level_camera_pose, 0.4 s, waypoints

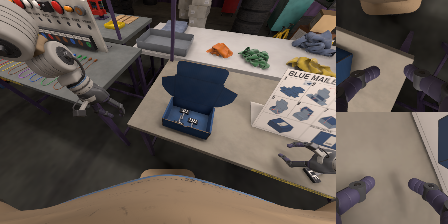R 520 500 140, -5 85 53, 72 -33 61, 42, tips 0 -29 146, 0 29 146. L -209 373 247, 24 97 0, -97 24 1, 30, tips 0 23 146, 0 -23 147. Base. Head 0 55. Camera 550, 0 82 57, 100 0 0
R630625285495585553572467561042t500500500i500500500 L448593312524597500403524501030t500500500i500500500 B500500500 E500500

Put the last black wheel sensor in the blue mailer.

R647623260492579561596489527042
